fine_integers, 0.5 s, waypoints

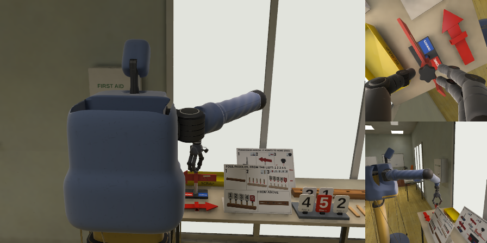R 733 -274 204, 0 1 -100, -84 54 0, 48, tips 0 -36 176, 15 35 178, -15 35 178. Base. Camera -1218 -273 1040, 97 5 -25, 5 -100 1
73272,-27436,20385,-15097,27475,54,4803,0,-3558,17647,1517,3498,17830,-1517,3491,17785,0,0,0

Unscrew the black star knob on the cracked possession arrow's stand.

72978,-27537,20318,-1100,31331,78,4866,0,-3563,17641,1517,3522,17798,-1517,3505,17825,1,-2,-3
